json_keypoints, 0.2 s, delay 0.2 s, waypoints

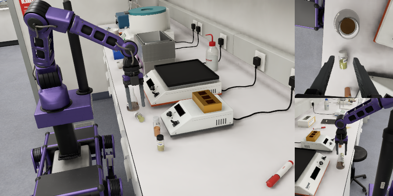R 280 368 58, 14 1 -99, -9 100 0, 45. Camera 1366 238 615, -89 15 -44, 20 98 -9
{"arm": {"points": [263.9, 366.7, 176.5, 283.1, 335.6, 57.6, 277.3, 400.7, 57.6]}}

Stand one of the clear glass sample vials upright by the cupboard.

{"arm": {"points": [269.2, 363.7, 141.3, 291.0, 334.4, 22.4, 279.6, 398.8, 22.5]}}
